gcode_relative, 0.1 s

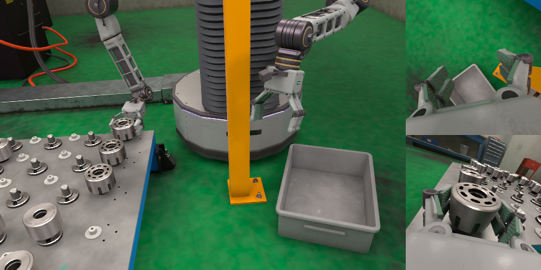R 293 -467 238, 97 -20 -15, -21 -98 0, 88. L 652 36 429, 26 -22 -94, -66 -75 0, 99. Camera 1443 -143 901, -85 -2 -53, 2 100 -7

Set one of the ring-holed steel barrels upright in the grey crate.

T1 G91 G1 X0.3 Y-0.6 Z5.0 A0.0 B0.0 C0.0 S77.8
T2 G91 G1 X0.0 Y0.1 Z0.0
